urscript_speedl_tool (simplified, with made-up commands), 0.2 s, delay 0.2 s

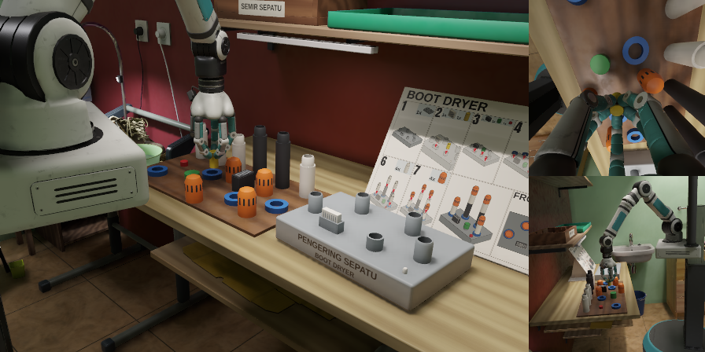R -122 384 1125, -1 100 1, 95 1 -32, 17, tips 0 -15 146, 15 -5 147, 10 14 146, -10 14 146, -16 -5 147. Base. Camera 1254, 0 37 93, 100 -1 0

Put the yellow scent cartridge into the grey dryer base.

speedl(in_tool([-0.111, 0.202, -0.034, -0.01, -0.01, 0.11]), a=5)
rq_move(252)
set_thumb([0.000, 0.000, 0.000])
set_index([0.000, 0.000, 0.000])
set_middle([0.000, 0.000, 0.000])
set_ring([0.000, 0.000, 0.000])
set_little([0.000, 0.000, 0.000])
set_base([0.000, 0.000, 0.00])
